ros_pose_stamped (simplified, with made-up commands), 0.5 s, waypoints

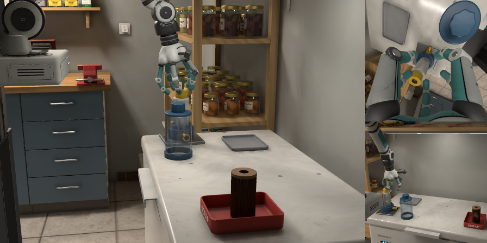R 536 53 209, 22 3 -98, -83 54 -17, 70, tips 0 -42 147, 40 -13 146, 26 35 147, -26 36 147, -40 -13 147. Base. Camera 315 -1400 445, 15 96 -23, 99 -16 0
pose: {position: {x: 0.5357, y: 0.0529, z: 0.2087}, orientation: {x: -0.480, y: 0.870, z: -0.039, w: 0.102}}
gripper: {position: 0.0703}
thumb: {thumb_x: 0.0000, thumb_y: -0.0416, thumb_z: 0.1466}
index: {index_x: 0.0398, index_y: -0.0128, index_z: 0.1465}
middle: {middle_x: 0.0257, middle_y: 0.0353, middle_z: 0.1468}
ring: {ring_x: -0.0259, ring_y: 0.0359, ring_z: 0.1469}
little: {little_x: -0.0402, little_y: -0.0131, little_z: 0.1466}
base: {forward: 0.0000, left: 0.0000, turn_left: 0.000}

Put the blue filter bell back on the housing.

pose: {position: {x: 0.5122, y: -0.0533, z: 0.2006}, orientation: {x: -0.404, y: 0.915, z: 0.000, w: 0.001}}
gripper: {position: 0.0689}
thumb: {thumb_x: 0.0000, thumb_y: -0.0423, thumb_z: 0.1466}
index: {index_x: 0.0408, index_y: -0.0132, index_z: 0.1464}
middle: {middle_x: 0.0249, middle_y: 0.0345, middle_z: 0.1469}
ring: {ring_x: -0.0250, ring_y: 0.0340, ring_z: 0.1470}
little: {little_x: -0.0401, little_y: -0.0129, little_z: 0.1465}
base: {forward: -0.0001, left: -0.0001, turn_left: 0.000}
